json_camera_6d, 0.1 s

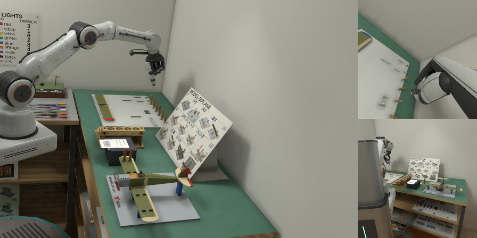R -146 -214 2083, 10 91 40, -11 -39 91, 4, tips 22 48 177, 23 85 179, 9 62 105, -14 57 94, -30 56 85. Base. Camera 793, 16 -91 -38
{"arm": {"position": [-0.146, -0.214, 2.083], "rotation": [-0.989, 0.135, -0.058, -0.107, -0.390, 0.915], "gripper": 0.004, "thumb": [0.022, 0.048, 0.177], "index": [0.023, 0.085, 0.179], "middle": [0.009, 0.062, 0.105], "ring": [-0.014, 0.057, 0.094], "little": [-0.030, 0.056, 0.085]}, "base": [0.000, 0.000, 0.000]}

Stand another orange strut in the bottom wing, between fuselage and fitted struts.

{"arm": {"position": [-0.143, -0.224, 2.122], "rotation": [-0.964, 0.248, -0.092, -0.201, -0.458, 0.866], "gripper": 0.004, "thumb": [0.022, 0.048, 0.177], "index": [0.023, 0.086, 0.179], "middle": [0.009, 0.062, 0.105], "ring": [-0.014, 0.057, 0.094], "little": [-0.030, 0.055, 0.085]}, "base": [0.000, 0.000, 0.000]}
